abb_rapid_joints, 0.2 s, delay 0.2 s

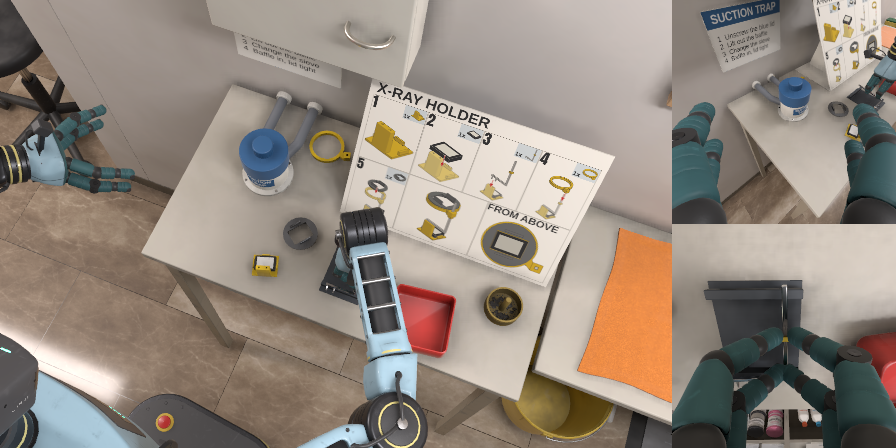R joints 64 40 -69 82 -110 91 -58, 535 -228 28, -1 -1 -100, 10 -99 1, 2, tips 19 -8 130, 19 10 131, -19 4 129, -19 -4 130. L joints 45 99 -46 140 -108 21 -67, 472 207 255, 74 -52 -42, -58 -82 0, 112, tips 19 66 131, 19 -66 131, -19 -66 131, -19 66 131. Torso joints 722. Base. Camera 154 -375 1252, 34 18 -92, 46 -89 0
T_ROB_R: MoveAbsJ [64.0,40.1,-68.8,81.5,-110.0,91.1,-58.2], vmax, fine, tool0;
T_ROB_R: g_MoveTo 2.4;
T_ROB_R: Set_thumb [18.6,-8.2,130.2];
T_ROB_R: Set_index [18.6,10.4,131.2];
T_ROB_R: Set_middle [-18.6,3.7,128.8];
T_ROB_R: Set_ring [-18.6,-4.1,129.8];
T_ROB_L: MoveAbsJ [45.3,99.0,-46.2,140.3,-107.5,21.4,-66.8], vmax, fine, tool0;
T_ROB_L: g_MoveTo 111.7;
T_ROB_L: Set_thumb [18.6,66.1,131.0];
T_ROB_L: Set_index [18.6,-66.2,131.0];
T_ROB_L: Set_middle [-18.6,-66.2,131.0];
T_ROB_L: Set_ring [-18.6,66.2,131.0];
Set_torso [722.4];
Set_base [0.0,0.0,0.0];

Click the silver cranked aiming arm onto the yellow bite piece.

T_ROB_R: MoveAbsJ [66.4,41.0,-67.7,83.6,-108.4,94.3,-57.3], vmax, fine, tool0;
T_ROB_R: g_MoveTo 0.0;
T_ROB_R: Set_thumb [18.6,10.9,120.2];
T_ROB_R: Set_index [18.6,-21.4,111.2];
T_ROB_R: Set_middle [-18.6,-20.6,112.7];
T_ROB_R: Set_ring [-18.6,22.0,111.8];
